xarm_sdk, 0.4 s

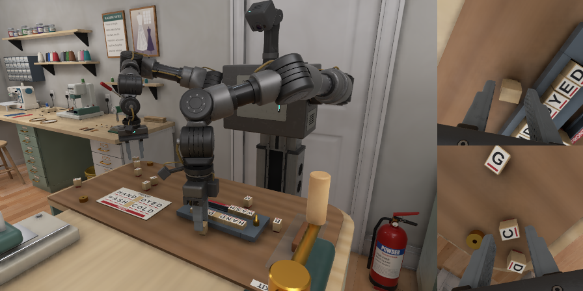R 428 -414 65, 0 0 -100, 84 -55 0, 36. L 641 80 48, 0 0 -100, -94 -34 0, 36. Base. Camera 1103 445 433, -79 -53 -30, -55 84 -2
right.set_servo_cartesian([427.8, -413.8, 64.6, -180.0, 0.2, 56.9])
right.set_gripper_position(281)
left.set_servo_cartesian([640.6, 80.1, 47.8, -179.9, 0.2, -70.2])
left.set_gripper_position(281)
base.move(0.0, 0.0, 0.0)

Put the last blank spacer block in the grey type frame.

right.set_servo_cartesian([427.5, -413.7, 64.8, -180.0, 0.2, 56.9])
left.set_servo_cartesian([640.4, 79.9, 42.1, -179.9, -0.3, -70.4])
base.move(-0.1, 0.0, 0.0)
